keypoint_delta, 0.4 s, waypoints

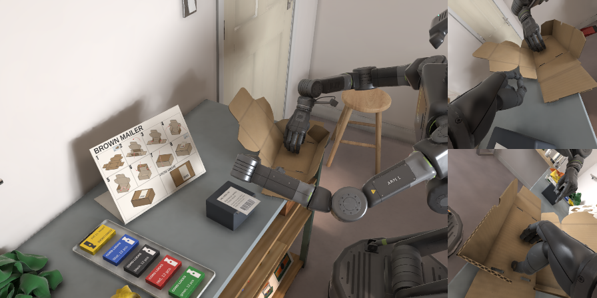R 291 1034 1438, -1 100 0, -45 -1 -89, 57, tips 15 11 124, 21 82 126, 4 83 125, -12 84 122, -27 85 109. L 99 992 1185, 4 97 24, -14 24 -96, 0, tips 33 -78 95, 29 -110 122, 5 -40 64, -9 -38 59, -22 -38 55. Base. Camera 1831, 0 59 81, 100 0 0

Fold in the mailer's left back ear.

R500509500504499505500501497t499500500i500505500m500501500r500500500l500500500 L500543531501499512500496512t500500500i500499500m500500500r500500500l500500500 B500500500
